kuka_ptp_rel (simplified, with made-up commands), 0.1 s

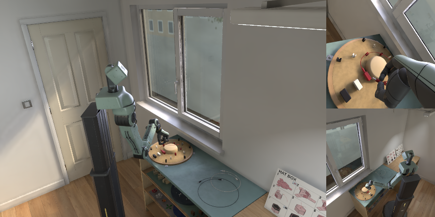R joints -76 18 92 -17 -90 16, 263 522 133, 1 -28 -96, 60 77 -22, 0, tips 22 44 128, 26 66 131, 8 54 76, -13 51 68. Torso joints 767. Base. Camera 434 -1442 1381, -7 91 -41, 100 5 -6

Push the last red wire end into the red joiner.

GRIP(0.3)
